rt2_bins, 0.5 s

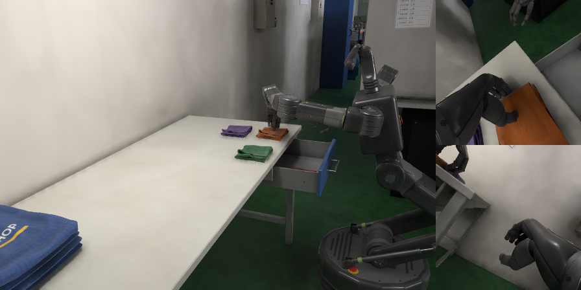R 367 -470 739, 71 2 -71, 71 0 71, 34, tips 15 22 124, 21 72 126, 4 72 125, -12 71 122, -27 74 109. L 553 -118 827, -1 20 -98, -3 98 20, 45, tips 15 -17 124, 21 -77 125, 4 -77 125, -13 -77 122, -28 -78 109. Base. Camera 67 1734 1405, 39 -86 -33, -92 -40 -3

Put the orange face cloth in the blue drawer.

0 128 128 128 128 128 128 163 128 128 128 128 128 128 128 128 128 128 128 128 128 128 128 128 130 122 128 128 128 137 128 128 128 128 128 128 128 128 128 128 128 128 128 128 128 128 128 128
